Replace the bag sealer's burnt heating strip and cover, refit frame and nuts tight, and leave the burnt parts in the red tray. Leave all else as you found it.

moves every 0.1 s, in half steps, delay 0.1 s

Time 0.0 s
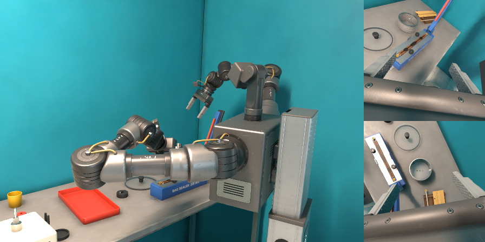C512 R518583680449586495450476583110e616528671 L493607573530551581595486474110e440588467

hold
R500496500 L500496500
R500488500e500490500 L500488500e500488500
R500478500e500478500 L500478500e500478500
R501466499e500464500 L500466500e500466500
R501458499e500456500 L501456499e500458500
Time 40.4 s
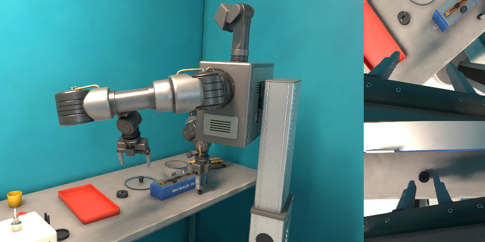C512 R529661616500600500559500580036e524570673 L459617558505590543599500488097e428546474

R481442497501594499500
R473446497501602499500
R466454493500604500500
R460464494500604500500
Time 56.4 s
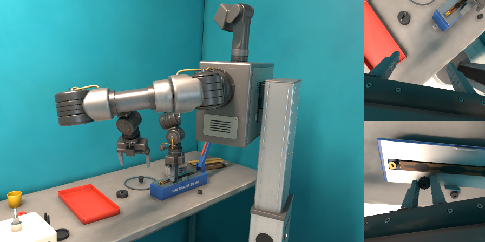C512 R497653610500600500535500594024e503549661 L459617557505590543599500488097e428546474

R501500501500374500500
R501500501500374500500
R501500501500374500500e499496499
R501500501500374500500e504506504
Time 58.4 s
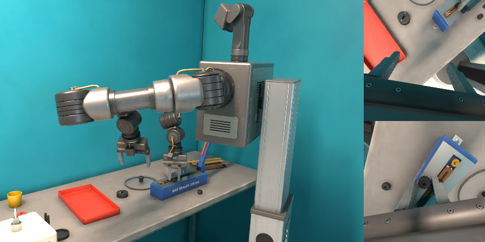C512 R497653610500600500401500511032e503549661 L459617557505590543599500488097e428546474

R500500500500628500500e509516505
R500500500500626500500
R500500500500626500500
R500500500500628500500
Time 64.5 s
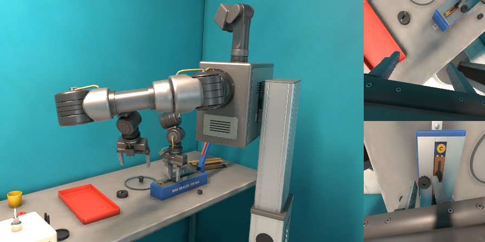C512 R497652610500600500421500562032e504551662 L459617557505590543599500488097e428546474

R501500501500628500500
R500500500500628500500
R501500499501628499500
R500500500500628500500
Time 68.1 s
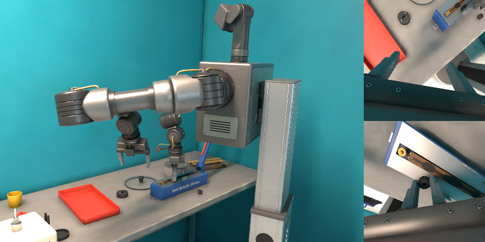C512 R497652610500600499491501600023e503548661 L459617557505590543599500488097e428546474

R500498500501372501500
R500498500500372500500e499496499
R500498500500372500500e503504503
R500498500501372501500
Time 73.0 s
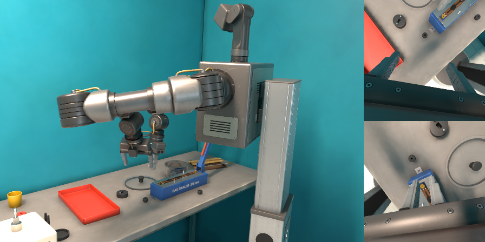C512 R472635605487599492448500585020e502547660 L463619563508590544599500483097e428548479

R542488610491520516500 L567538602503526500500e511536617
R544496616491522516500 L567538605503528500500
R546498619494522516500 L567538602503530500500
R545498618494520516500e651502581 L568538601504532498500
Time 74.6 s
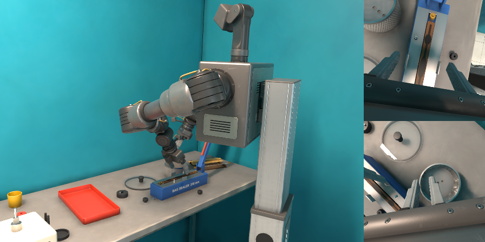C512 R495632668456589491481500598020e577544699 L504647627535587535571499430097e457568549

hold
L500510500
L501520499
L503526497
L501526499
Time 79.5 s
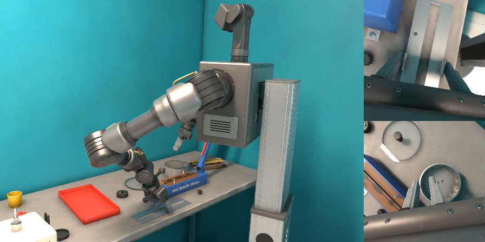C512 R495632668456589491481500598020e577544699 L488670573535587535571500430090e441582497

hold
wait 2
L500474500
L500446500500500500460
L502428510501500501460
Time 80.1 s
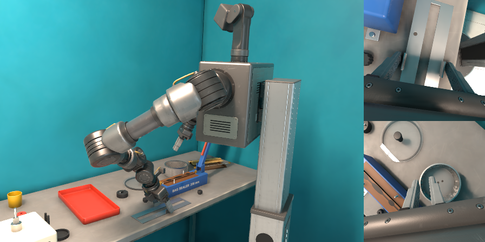C512 R495632668456589491481500598020e577544699 L488669573535587535571500430091e441582497

L507428522500500500460
L515432546500500500460
L521442570500500500470
L527454593
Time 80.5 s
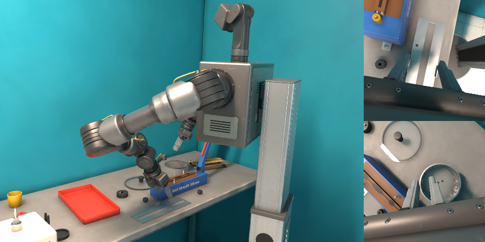C512 R495632667456589491481500598020e577544699 L489654577534587536571500430051e437574501

L532464611501500499500
L537474621
L538482625501500499500
L537490627
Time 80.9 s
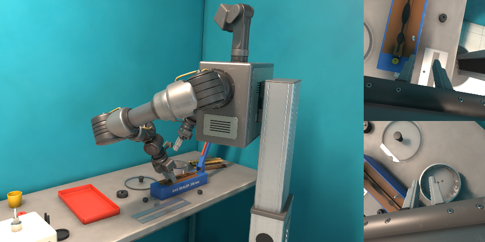C512 R495632668456589491481500598020e577544699 L495647598535586536571500430036e441571522

L537500621
L530512599
L520524571
L509532535
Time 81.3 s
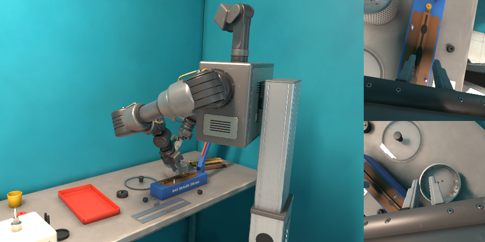C512 R495632668456589491481500598020e577544699 L503646623536586536571500430036e454570543

R500498497 L502532510
L499528499
L499524499
L499516499
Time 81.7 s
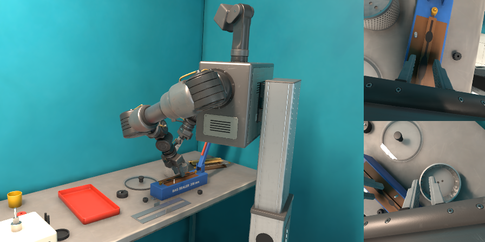C512 R495632667456589491481500598020e577544699 L504653627536586536571500430036e459573547

L499510499500500500478
hold
hold
hold
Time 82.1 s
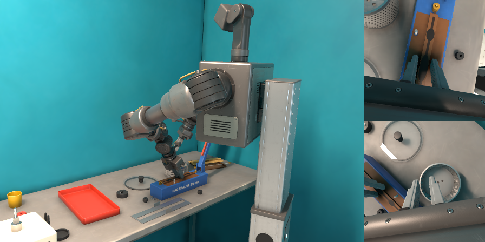C512 R495632668456589491481500598020e577544699 L504655627536586536571500430019e460574547

hold
hold
L500484500500500500495
L500470500
L500460500
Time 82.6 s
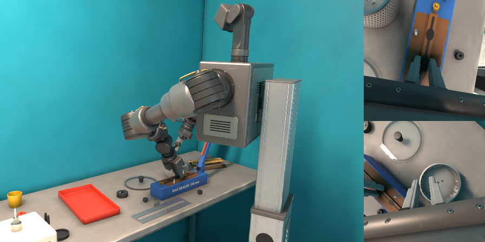C512 R495632668456589491481500598020e577544699 L504654627536586536571500430017e459573547

L496462496500498500500
L480466490501492499500
L456472477500486500500
L424482462500476500500
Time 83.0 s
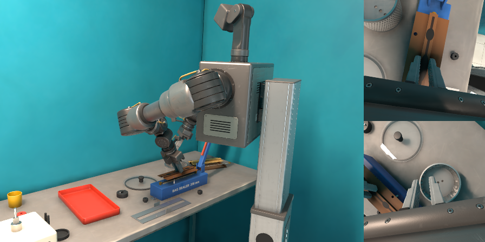C512 R495632668456589491481500598020e577544699 L502647626535586537573500431017e456570546

L399492448500466500500
L385504440501458499500
L382510440501454499500
L380514439500450500500
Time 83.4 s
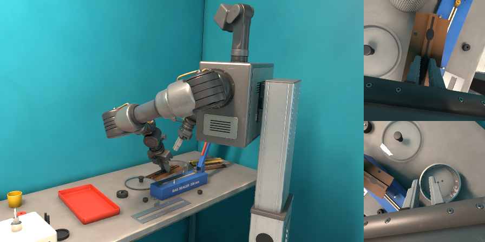C512 R495632668456589491481500598020e577544699 L484644617526586544586500449017e445569530

L382514440500448500500
L378514439500446500500
L376514438500446500500
L379514438499446501500
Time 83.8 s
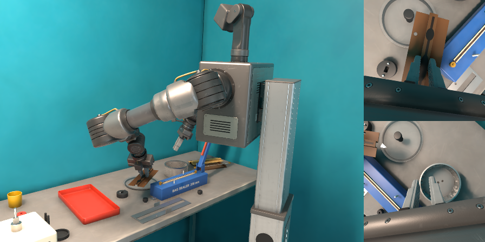C512 R495632668456589491481500598020e577544699 L459647605509586551599500483017e438572511

L379514438499446501500
L380514436500446500500
L379516435500448500500
L379516435500450500500
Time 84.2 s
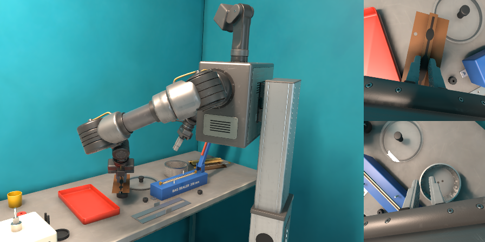C512 R495632668456589491481500598020e577544699 L431651590487586549597500526017e436573494

L380516436501454501500
L386518436500458503500
L397520441499464501500
L421520456500472500500
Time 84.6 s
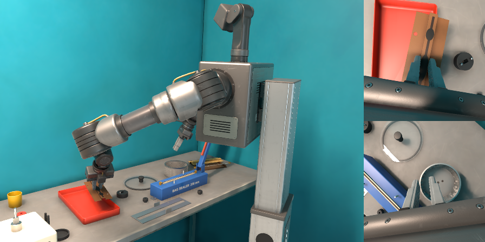C512 R495632668456589491481500598020e577544699 L410654579474586544586500552017e435573489

L449520470500482500500
L477512487
L493502496
hold
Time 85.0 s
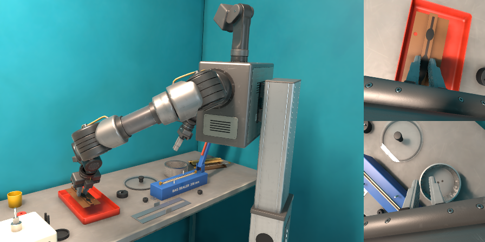C512 R495632668456589491481500598020e577544699 L398658572468586540577500563017e436574488

hold
hold
L500514500500498500500
L500530500
L503540500
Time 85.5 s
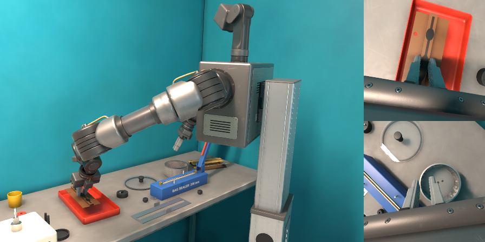C512 R495632668456589491481500598020e577544699 L398658572468586539577500564017e436575488

L503538500
L503536500
L500528500
L501518499
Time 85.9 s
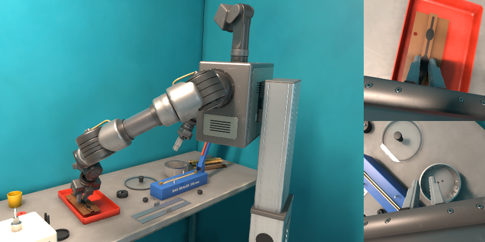C512 R495632668456589491481500598020e577544699 L398667572468586539577500564017e439579491

L500508500500500500513
L500504500
hold
hold
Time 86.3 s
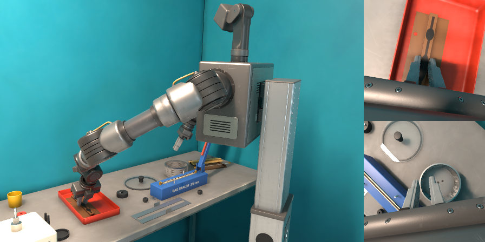C512 R495632668456589491481500598020e577544699 L398669572467586539577500564017e439580492

hold
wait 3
L500480500
L500462500
L499450499
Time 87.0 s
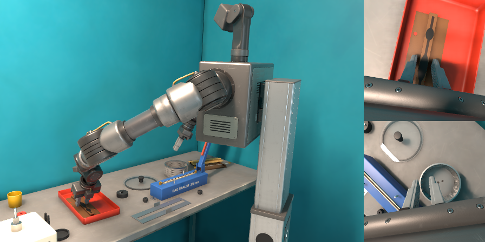C512 R495632668456589491481500598020e577544699 L398668572468586539577500564030e439580491

L506452500500502500500
L520452510500510500500
L545458521500520500500
L577466534500534500500
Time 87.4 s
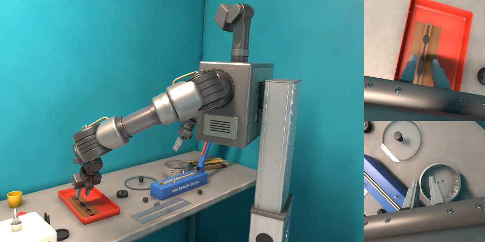C512 R495632668456589491481500598020e577544699 L400658573468586540579500562030e436575488

L602470542500546500500
L616474550499558499500
L621478551499562499500
L625480552500566500500
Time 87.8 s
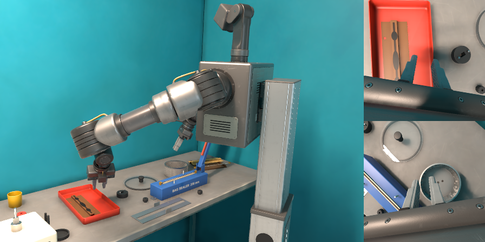C512 R495632668456589491481500598020e577544699 L418651581481586547593501536030e435572488

L626484551500568500500e495484544
L625482550499570499500
L623482548499570499500
L624484547499568499500
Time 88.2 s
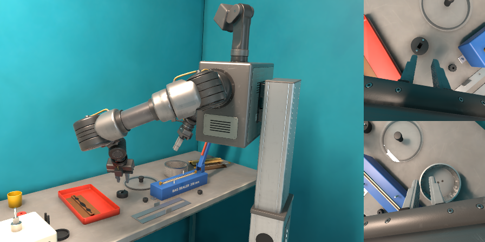C512 R495632668456589491481500598020e577544699 L443648591505586550599501489030e434569497

L624488547500564500500
L619492544501558499500
L613498542499552499500
L588508533499540499500
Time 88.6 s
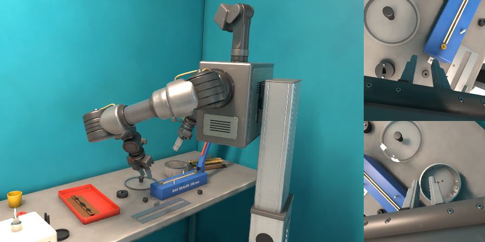C512 R495632668456589491481500598020e577544699 L469645600526586543585501447030e436567513

L562520523500526500500
L532528510500512500500
L511530502
L500528497
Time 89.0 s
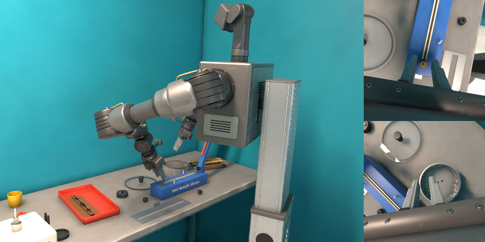C512 R495632668456589491481500598020e577544699 L483649606535587536572500430030e441568525

L499524499
L500516500
L500510500500500500470
hold
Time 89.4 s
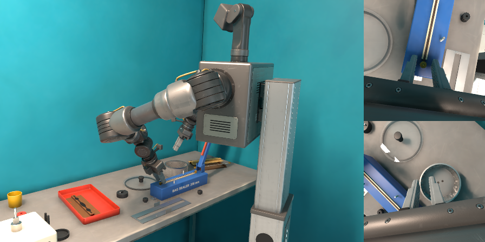C512 R495632668456589491481500598020e577544699 L483654605535587536571500430030e443571525

hold
hold
hold
hold
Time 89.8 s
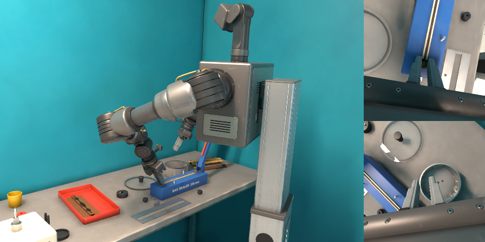C512 R495632668456589491481500598020e577544699 L483654605535587536571500430013e443571525

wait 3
L500476500
L497454497500498500500
L482452487500488500500
L466470469501476499500
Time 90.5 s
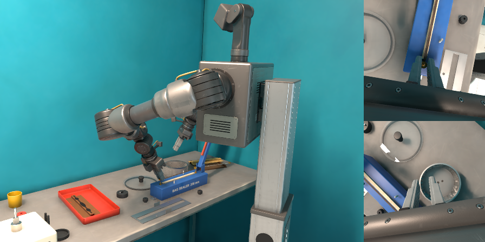C512 R495632668456589491481500598020e577544699 L482648605534587536572500431013e441569524

L440490447501456499500
L421502429500440500500
L411512423500430500500
L411514423500426500500
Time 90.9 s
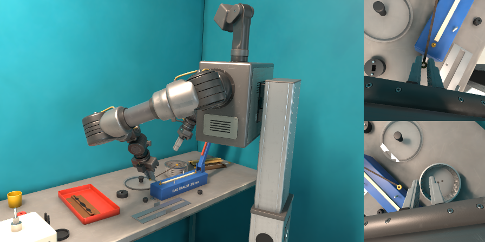C512 R495632668456589491481500598020e577544699 L469646594520587546591500459013e436569509

L414518426500424500500
L414520426500422500500
L415522424500422500500
L413524420500424500500
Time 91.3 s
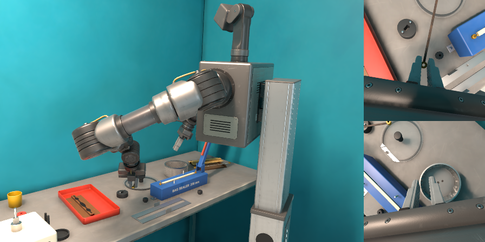C512 R495632668456589491481500598020e577544699 L451650579494587550599500512013e436574488

L413526420501430501500
L416528420499436501500e511508446
L436526440499452501500e508504464
L458524460500470500500
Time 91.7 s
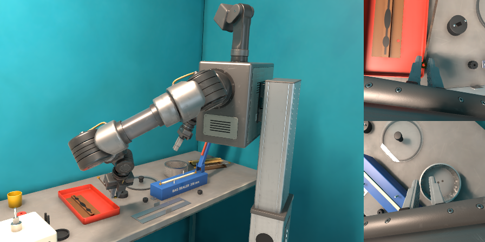C512 R495632667456589491481500598020e577544699 L434655563472587541583500556013e438577474

L482516481500486500500
hold
hold
hold
hold
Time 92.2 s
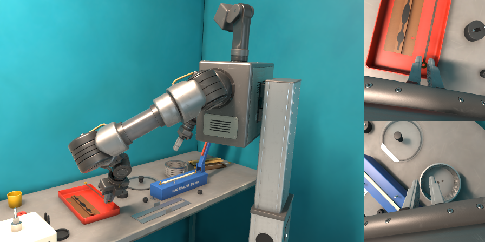C512 R495632668456589491481500598020e577544699 L430658559468587538577500564013e439577471

L492512509501502501500
L485526514
L489538509500502500500
L496538504
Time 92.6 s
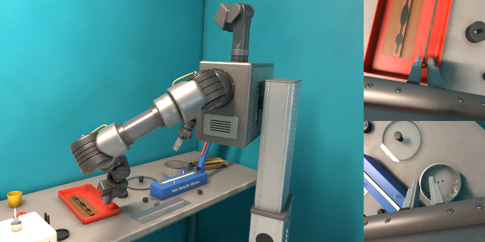C512 R495632668456589491481500598020e577544699 L428661561468586539577500563013e440579472

L500536500
L501530499
L501520499
L500510500500500500513
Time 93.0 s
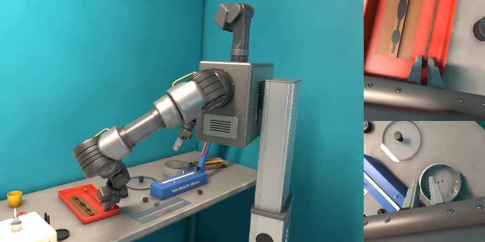C512 R495632668456589491481500598020e577544699 L428668561468587539578500563013e442582474

L500502500
hold
hold
L500500500
